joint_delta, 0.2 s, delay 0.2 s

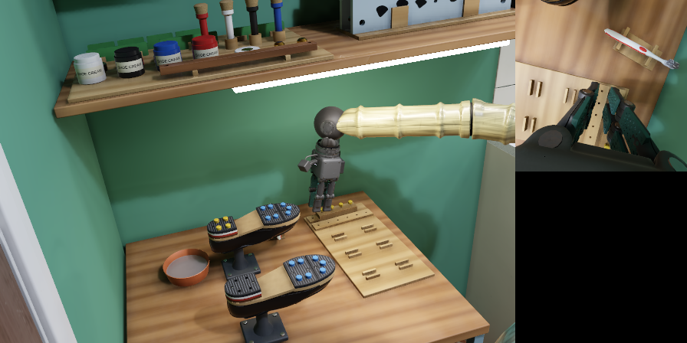R joints 114 19 72 77 -60 -78 -36, 843 51 91, -1 18 -98, 100 -2 -1, 19. Torso joints 401. Base. Camera -200 464 792, 86 -20 -46, -28 -96 -10

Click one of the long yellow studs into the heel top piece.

R475480500422503500451500 B500500500
